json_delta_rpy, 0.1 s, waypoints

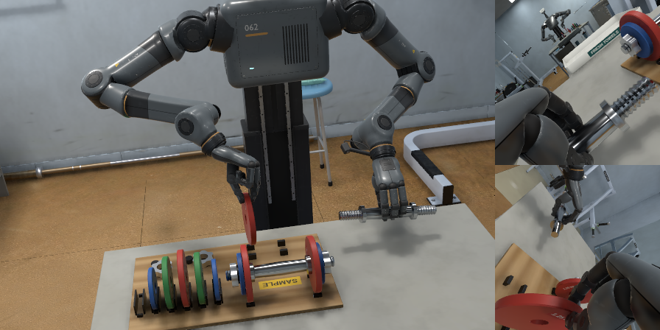R 454 -143 1024, 40 0 -91, 26 96 11, 0, tips 16 34 123, 24 56 125, 6 45 63, -14 43 56. L 447 201 923, 22 -1 -98, -98 1 -22, 24, tips 18 -26 124, 25 -66 125, 6 -67 124, -14 -67 120. Base. Camera 1742 -211 1775, -89 5 -46, 11 99 -9

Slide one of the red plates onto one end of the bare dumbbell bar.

{"right": {"position": {"x": -5.4, "y": 100.5, "z": 0.7}, "rotation": {"roll": 0.1, "pitch": -0.6, "yaw": -0.4}, "thumb": {"thumb_x": 8.0, "thumb_y": 29.0, "thumb_z": -13.0}, "index": {"index_x": -1.9, "index_y": -27.4, "index_z": -15.1}, "middle": {"middle_x": 0.0, "middle_y": -1.0, "middle_z": 0.8}, "ring": {"ring_x": 0.1, "ring_y": 0.0, "ring_z": -0.1}}, "left": {"position": {"x": -0.6, "y": 66.9, "z": 1.1}, "rotation": {"roll": 0.0, "pitch": 2.7, "yaw": 0.2}, "grip": 0.09, "thumb": {"thumb_x": 3.7, "thumb_y": -29.1, "thumb_z": -10.2}, "index": {"index_x": -1.0, "index_y": 17.1, "index_z": -6.1}, "middle": {"middle_x": 0.0, "middle_y": 8.3, "middle_z": -3.1}, "ring": {"ring_x": -0.3, "ring_y": 1.2, "ring_z": -0.4}}}
